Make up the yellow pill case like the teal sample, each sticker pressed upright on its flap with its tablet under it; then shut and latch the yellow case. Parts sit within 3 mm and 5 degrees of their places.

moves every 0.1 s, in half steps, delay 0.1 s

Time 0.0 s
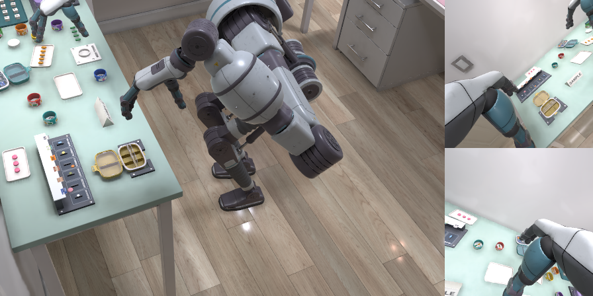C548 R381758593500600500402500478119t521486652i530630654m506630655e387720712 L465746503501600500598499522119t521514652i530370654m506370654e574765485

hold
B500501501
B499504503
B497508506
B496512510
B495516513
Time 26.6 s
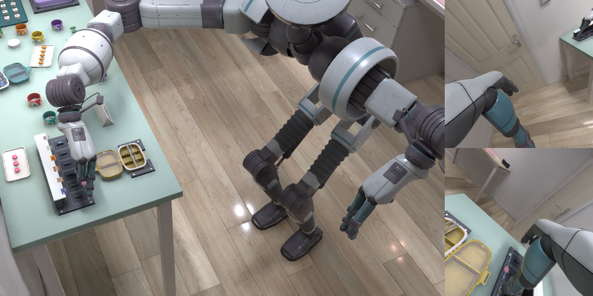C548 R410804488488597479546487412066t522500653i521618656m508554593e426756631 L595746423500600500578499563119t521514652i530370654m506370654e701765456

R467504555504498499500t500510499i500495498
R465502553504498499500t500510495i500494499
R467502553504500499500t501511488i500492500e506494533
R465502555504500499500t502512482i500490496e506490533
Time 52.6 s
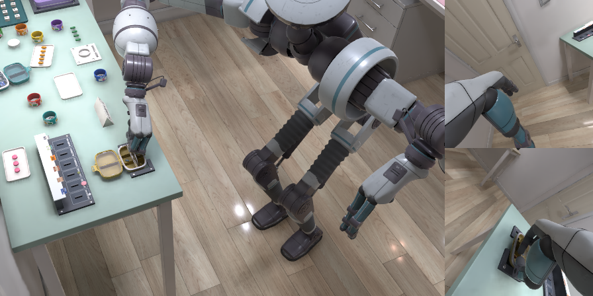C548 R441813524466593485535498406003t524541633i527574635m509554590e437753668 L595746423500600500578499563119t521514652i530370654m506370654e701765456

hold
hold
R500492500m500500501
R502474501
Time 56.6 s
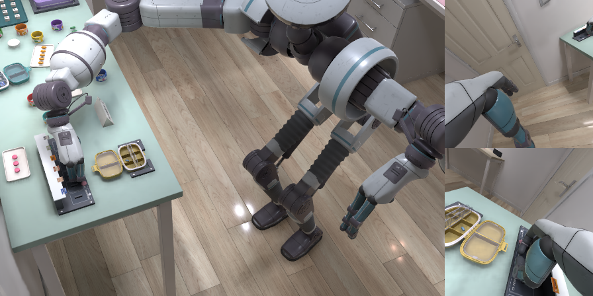C548 R404817499501600497534497406000t524544633i527571635m509554593e426757630 L595746423500600500578499563119t521514652i530370654m506370654e701765456

Rt500503500i500496501
Rt500504500i500496501
Rt500500499i500501500m500500499
Rt500500499i500501499m500500498
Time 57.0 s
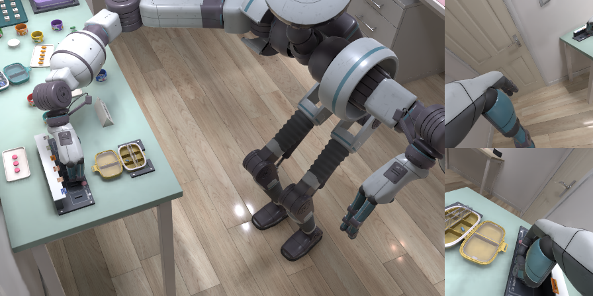C548 R404817499501600497534497406000t524546634i527568636m509554593e426757630 L596746423500600500578499563119t521514652i530370654m506370654e701765456

Rm500500497
R500502500t500501500i500499500
R500500500
R500498500
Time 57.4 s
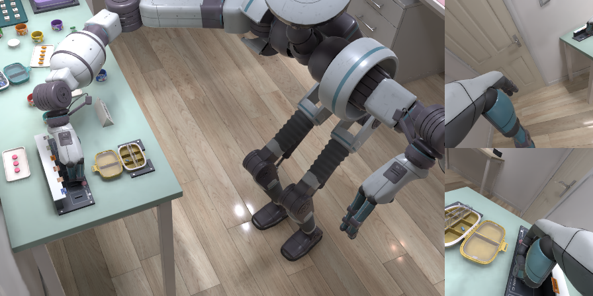C548 R404817499501600497534497406000t524546633i527568635m509554590e426757630 L595746423500600500578499563119t521514652i530370654m506370654e701765456

R499496502
R499492502
R500486500m500500499
R500482500
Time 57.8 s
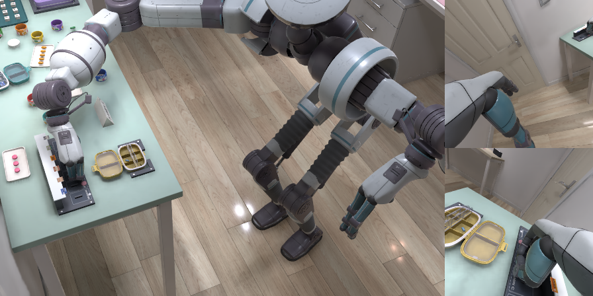C548 R404815499501600497534497406000t524546633i527568635m509554590e426756630 L595746423500600500578499563119t521514652i530370654m506370654e701765456

hold
R500496500
hold
hold
R520484509
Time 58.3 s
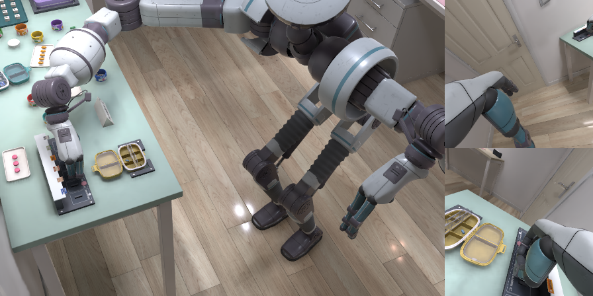C548 R404814499501600497534497406000t524546633i527568635m509554589e426756630 L595746423500600500578499563119t521514652i530370654m506370654e701765456

R545470518e502480530
R572468523e505478543
R591480524e507486543
R604496521e508492541
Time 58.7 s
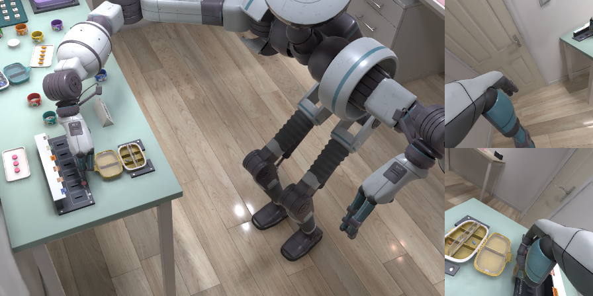C548 R417809503500600497533497406000t524546633i527568635m509554589e427752638 L596746423500600500578499563119t521514652i530370654m506370654e701765456

R603502517e506494531
R591506514e505496526
R576504512
R553512510
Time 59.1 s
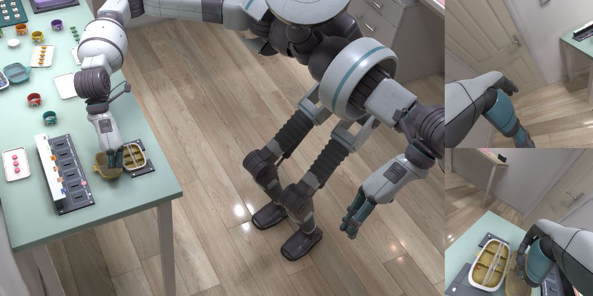C548 R435809506500600497533497406000t524546633i527568635m509554589e429751644 L595746423500600501578499563119t521514652i530370654m506370654e701765456

R534518505
R518524503
R510522501501500498500
hold
